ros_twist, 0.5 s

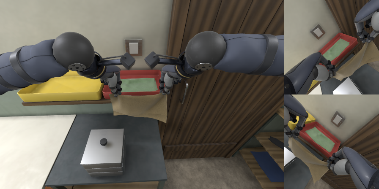R 491 -83 437, 3 5 -100, 99 15 4, 0, tips 20 47 123, 25 58 127, 6 46 122, -10 43 56, -22 42 51. L 489 93 437, 4 -5 -100, -99 16 -5, 0, tips 14 -40 125, 24 -49 125, 6 -52 126, -10 -43 56, -22 -42 51. Base. Head 0 40. Camera 135 1 722, 77 0 -64, 0 -100 0

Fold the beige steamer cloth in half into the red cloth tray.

right_twist: {linear: {x: -0.001, y: -0.002, z: 0.000}, angular: {x: 0.00, y: 0.00, z: 0.00}}
right_gripper: {position: 0.000}
right_thumb: {thumb_x: 0.000, thumb_y: 0.000, thumb_z: 0.000}
right_index: {index_x: 0.000, index_y: 0.000, index_z: 0.000}
right_middle: {middle_x: 0.000, middle_y: 0.000, middle_z: 0.000}
right_ring: {ring_x: 0.000, ring_y: 0.000, ring_z: 0.000}
right_little: {little_x: 0.000, little_y: 0.000, little_z: 0.000}
left_twist: {linear: {x: 0.001, y: -0.002, z: 0.001}, angular: {x: 0.00, y: 0.00, z: 0.00}}
left_gripper: {position: 0.000}
left_thumb: {thumb_x: 0.000, thumb_y: 0.000, thumb_z: 0.000}
left_index: {index_x: 0.000, index_y: 0.000, index_z: 0.000}
left_middle: {middle_x: 0.000, middle_y: 0.000, middle_z: 0.000}
left_ring: {ring_x: 0.000, ring_y: 0.000, ring_z: 0.000}
left_little: {little_x: 0.000, little_y: 0.000, little_z: 0.000}
cmd_vel: {linear: {x: 0.000, y: 0.000}, angular: {z: 0.099}}
head: {pan: 0.00, tilt: 0.00}
